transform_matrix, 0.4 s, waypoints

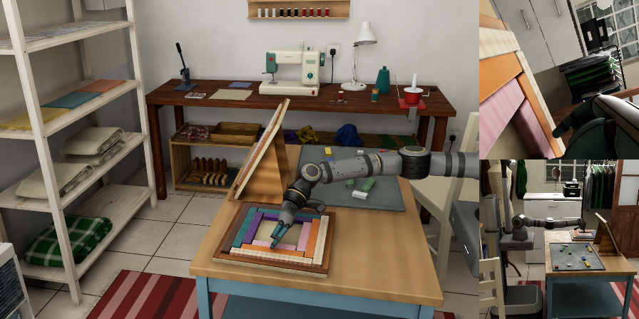R 670 226 34, 43 27 -86, 6 94 33, 18, tips 14 17 105, 13 59 105, 5 37 58. Base. Camera 539 1178 702, 21 -89 -40, -98 -21 -3
matrix: -0.902 0.060 0.427 0.670 0.193 0.942 0.274 0.226 -0.386 0.329 -0.862 0.034; gripper: 0.018; thumb: 0.014 0.017 0.105; index: 0.013 0.059 0.105; middle: 0.005 0.037 0.058
base: 0.000 0.000 0.000

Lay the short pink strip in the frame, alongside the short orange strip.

matrix: -0.896 0.093 0.434 0.664 0.220 0.942 0.252 0.209 -0.386 0.321 -0.865 0.055; gripper: 0.016; thumb: 0.013 0.019 0.104; middle: 0.005 0.037 0.060
